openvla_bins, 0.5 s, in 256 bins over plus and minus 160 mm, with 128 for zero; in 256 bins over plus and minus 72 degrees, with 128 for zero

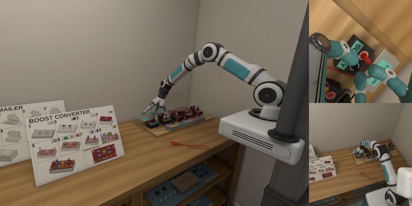R -5 94 1281, -37 90 22, -41 -37 83, 21, tips 0 -18 131, 111 -36 131, 11 15 131, -11 16 131, -112 -37 130. Base. Camera 570, 4 -96 -28

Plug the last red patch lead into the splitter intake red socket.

126 156 135 128 128 128 38 128 128 128 128 128 128 128 128 128 128 127 128 128 128 127 128 128 128
